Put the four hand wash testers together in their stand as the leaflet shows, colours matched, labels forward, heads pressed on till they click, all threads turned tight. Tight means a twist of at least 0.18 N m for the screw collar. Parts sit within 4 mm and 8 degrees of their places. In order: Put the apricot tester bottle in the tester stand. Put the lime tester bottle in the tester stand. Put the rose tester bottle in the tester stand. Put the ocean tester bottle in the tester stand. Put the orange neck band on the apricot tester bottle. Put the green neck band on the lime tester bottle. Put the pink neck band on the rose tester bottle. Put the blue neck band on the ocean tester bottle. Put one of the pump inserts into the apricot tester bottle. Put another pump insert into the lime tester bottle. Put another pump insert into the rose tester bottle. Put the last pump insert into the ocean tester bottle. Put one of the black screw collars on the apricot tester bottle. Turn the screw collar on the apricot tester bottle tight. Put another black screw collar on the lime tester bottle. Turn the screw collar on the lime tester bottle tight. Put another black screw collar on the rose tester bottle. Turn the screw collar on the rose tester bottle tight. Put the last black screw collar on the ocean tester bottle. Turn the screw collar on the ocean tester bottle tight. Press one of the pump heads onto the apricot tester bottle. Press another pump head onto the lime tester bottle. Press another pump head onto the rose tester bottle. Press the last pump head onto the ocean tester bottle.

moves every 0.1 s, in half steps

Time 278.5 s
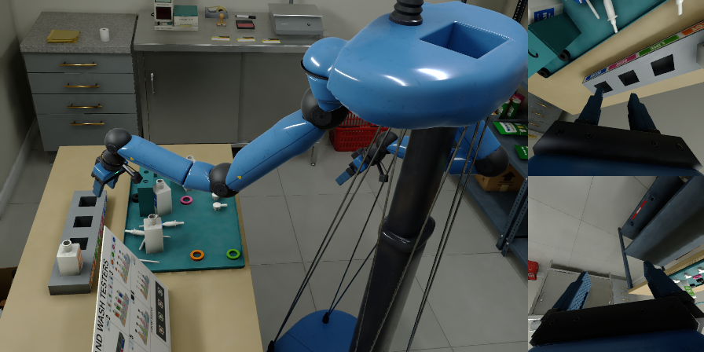C536 R590760620461585535433500426094e674690551 L391746567467591523444500417045e486706531

L559494609500530500500
L565494608500530500500
L570492605500530498500
L576492600502530498500
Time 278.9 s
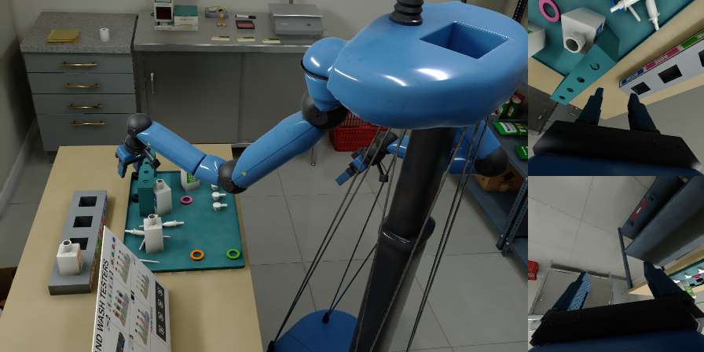C536 R590760620461585535433500426094e674690551 L404744588472592529428500430045e492709540

L579494597502532500500
L585496594500532500500
L588494589500532500500
L593496584500532500500
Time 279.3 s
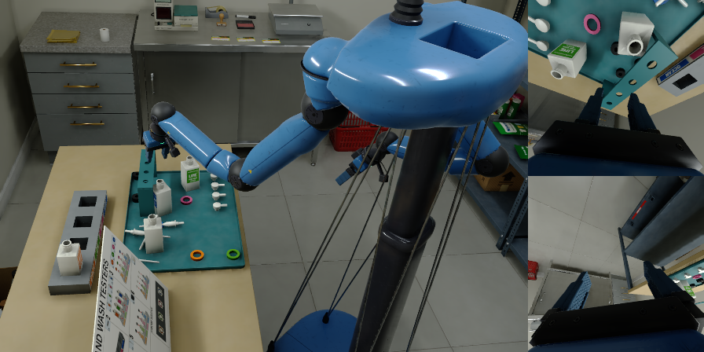C536 R590760620461585535433500426094e674690551 L423743609480592535413500450045e499711546

L594498578500532500500
L590498569502530500500
L584502560502528500500
L568510546500522500500
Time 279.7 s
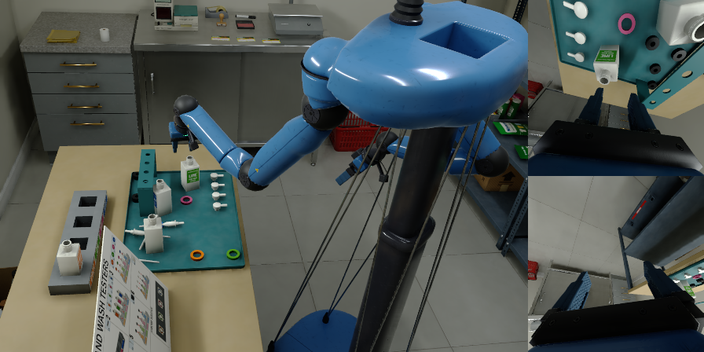C536 R590760620461585535433500426094e674690551 L445743626489591539404500473045e506714550

L547518534500514498500
L524522518502508498500
L505522507
L498514502500500500500
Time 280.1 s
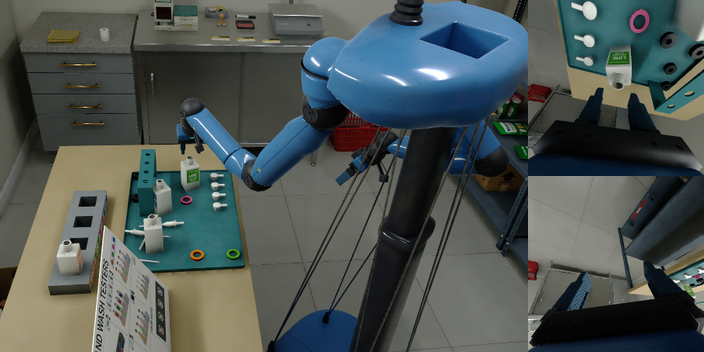C536 R590760620461585535433500426094e674690551 L450748629492591540402500478045e509714551

L500506500
hold
hold
hold
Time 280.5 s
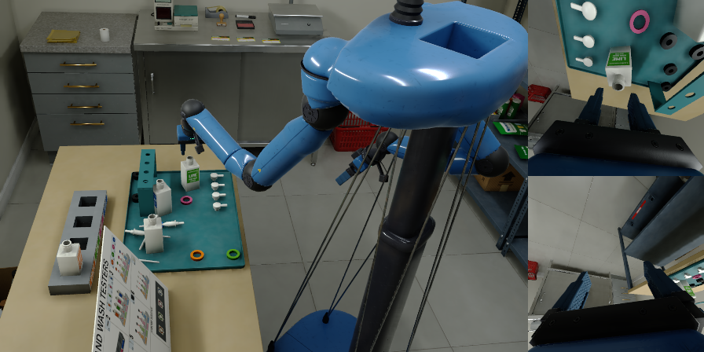C536 R590760620461585535433500426094e674690551 L450749629491591539402500478045e509714551

hold
L497512505
L497526507
L497532507
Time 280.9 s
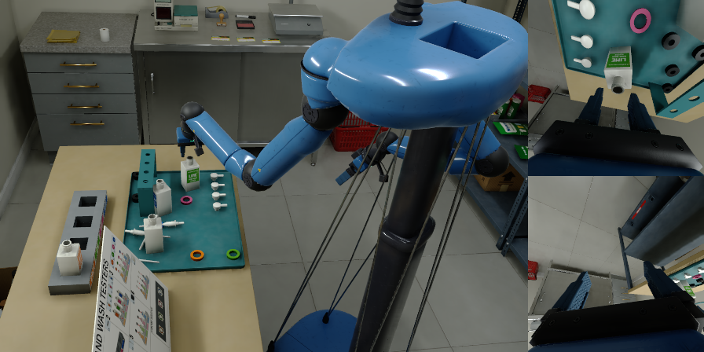C536 R590760620461585535433500426094e674690551 L449752630491592539402500478045e509714551

L497534507
L497528507
L499522504502500500500
L498516502
